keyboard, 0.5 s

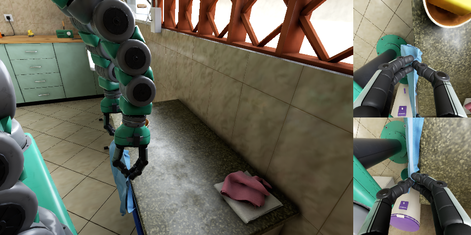R -117 403 408, -11 98 -19, 91 18 39, 0, tips 0 -5 145, 12 6 147, -12 6 147. L -207 408 618, -2 100 -1, 96 2 28, 0, tips 0 8 145, 12 -5 147, -12 -4 147. Camera 511, 2 48 88, 100 -4 0

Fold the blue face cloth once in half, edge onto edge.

R> d77 f52 w34 i5 e1 j5 L> d79 f47 w35 k5 e1 j10
